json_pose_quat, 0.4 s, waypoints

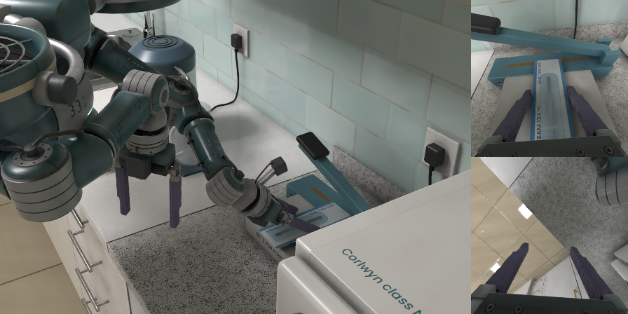R 277 -64 221, -7 2 -100, 100 -6 -7, 80. L 505 174 74, 55 55 -62, 71 -71 0, 69. Camera 634 -807 813, -23 83 -51, 97 26 -2
{"right": {"position": [0.277, -0.064, 0.221], "rotation": [0.032, -0.729, -0.683, 0.019], "gripper": 0.080}, "left": {"position": [0.505, 0.174, 0.074], "rotation": [0.167, -0.833, -0.343, -0.400], "gripper": 0.069}}

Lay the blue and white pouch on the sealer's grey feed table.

{"left": {"position": [0.523, 0.198, 0.063], "rotation": [0.166, -0.833, -0.343, -0.400], "gripper": 0.067}}
